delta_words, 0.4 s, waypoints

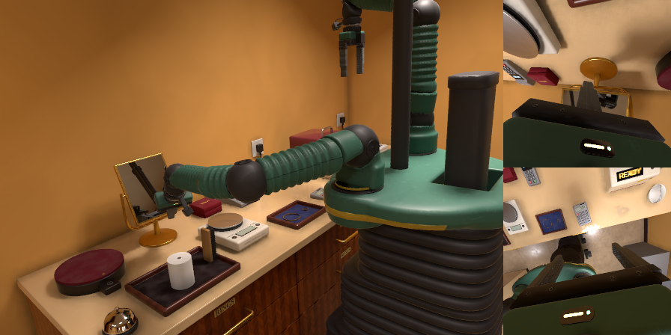R 374 87 1470, 0 100 0, 68 0 73, 110. L -318 490 1189, -31 71 64, -90 0 -43, 0. Base. Camera 1492, -2 28 96, 100 9 0

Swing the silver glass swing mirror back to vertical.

R right 0 L left 24 down 7 away 24 tipaway 0 B500500500
